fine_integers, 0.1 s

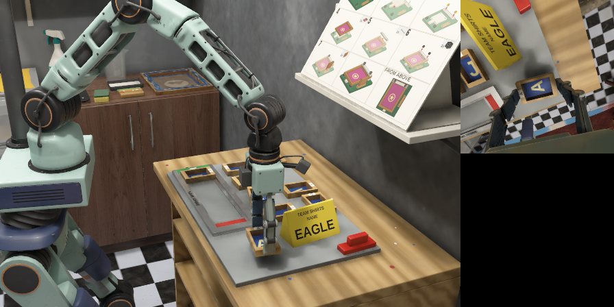R 489 -297 73, 1 0 -100, 5 -100 0, 89. Camera 256 -1281 723, 15 90 -41, 99 -16 0
48924,-29725,7295,31366,720,146,8899

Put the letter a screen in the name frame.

48207,-27017,8195,31388,-923,15,8418
